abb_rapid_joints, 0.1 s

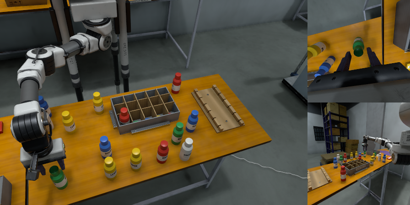R joints 51 103 -87 52 -81 100 3, 841 -271 127, 0 0 -100, -1 -100 0, 48. Torso joints 596. Base. Camera 1255 -124 824, -62 28 -73, 34 94 6
MoveAbsJ [51.2,103.3,-87.3,52.2,-80.9,100.3,2.6], vmax, fine, tool0;
g_MoveTo 48.0;
Set_torso [595.8];
Set_base [0.0,0.0,0.0];

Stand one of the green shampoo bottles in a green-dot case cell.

MoveAbsJ [51.9,102.1,-87.8,54.0,-81.3,99.0,3.4], vmax, fine, tool0;
